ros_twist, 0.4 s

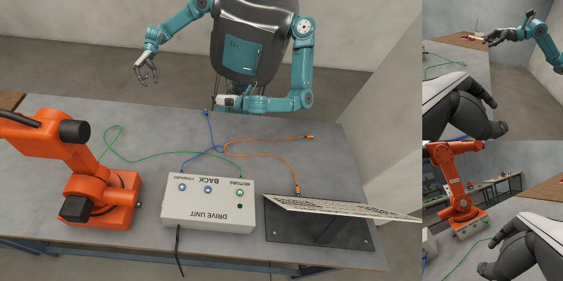R 553 -265 206, 45 68 -58, 84 -55 0, 17, tips 15 25 124, 15 69 126, 7 43 74. L 422 13 143, -64 -49 -59, -60 80 0, 16, tips 15 -25 124, 15 -69 125, 7 -44 74. Base. Camera 1162 275 886, -54 -21 -81, -43 90 6

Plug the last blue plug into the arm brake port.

right_twist: {linear: {x: 0.000, y: 0.000, z: 0.000}, angular: {x: 0.00, y: 0.00, z: 0.00}}
right_gripper: {position: 0.017}
right_thumb: {thumb_x: 0.000, thumb_y: 0.000, thumb_z: 0.000}
right_index: {index_x: 0.000, index_y: 0.000, index_z: 0.000}
right_middle: {middle_x: 0.000, middle_y: 0.000, middle_z: 0.000}
left_twist: {linear: {x: 0.005, y: -0.016, z: -0.093}, angular: {x: 0.00, y: 0.00, z: 0.00}}
left_gripper: {position: 0.016}
left_thumb: {thumb_x: 0.000, thumb_y: 0.000, thumb_z: 0.000}
left_index: {index_x: 0.000, index_y: 0.000, index_z: 0.000}
left_middle: {middle_x: 0.000, middle_y: 0.000, middle_z: 0.000}
cmd_vel: {linear: {x: 0.000, y: -0.002}, angular: {z: 0.000}}
